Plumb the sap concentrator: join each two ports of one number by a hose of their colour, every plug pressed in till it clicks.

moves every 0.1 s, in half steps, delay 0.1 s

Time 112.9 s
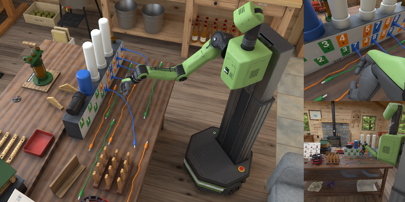C550 R454855559471582451451531581009t518530607i518564608m507543574r490540566e544836590

hold
hold
hold
hold
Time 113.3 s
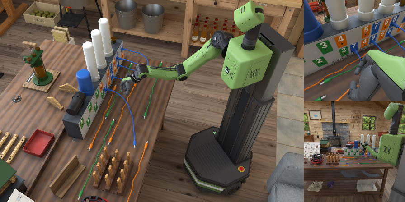C550 R454854560471582451451531581009t518530607i518564608m507543574r490540566e544836591

hold
R502498500
R503502491500496502500 B500500500
R504508465501482504500
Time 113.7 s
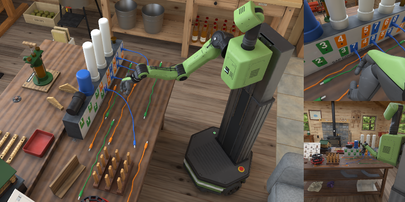C550 R455854560471582451450531581009t518530607i518564608m507543574r490540566e544836591

R508514438503468506500
R513518419504456512500
R516520414507452515500
R520520412507450517500
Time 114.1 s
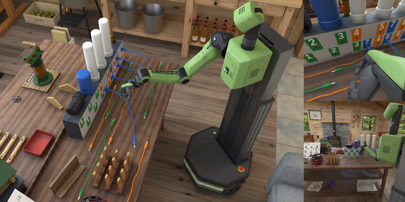C550 R457858546480582446428524565009t518530607i518564608m507543574r490540566e549840584

R522520411507452519500
R526522409507452521500
R530524408507454521500
R533524405508454523500
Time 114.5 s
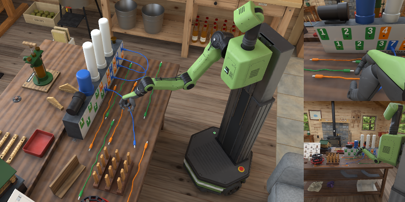C550 R461861530486583445409512541009t518530607i518564608m507543574r490540566e554842578

R535528407508456525500
R538534411510458525500
R537536419509464521500
R530540434509472515500
